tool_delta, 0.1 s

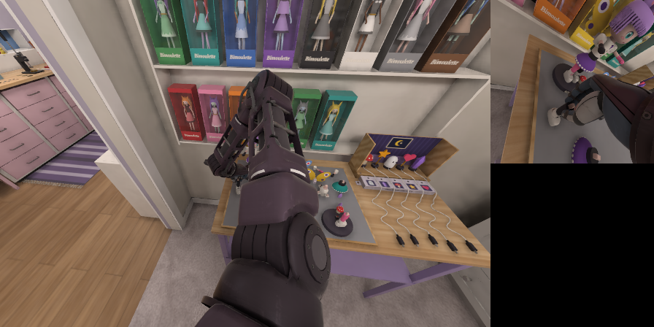R -32 545 469, 0 100 0, 65 0 76, 11, tips 13 27 104, 20 51 105, 5 51 105, -8 33 50, -18 33 45. Base. Head -68 43. Camera 1426, 0 69 73, 100 0 0

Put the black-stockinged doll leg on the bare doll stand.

R499498478501500492489t501509497i499496499m500495498r500501498l500501498 B500500500
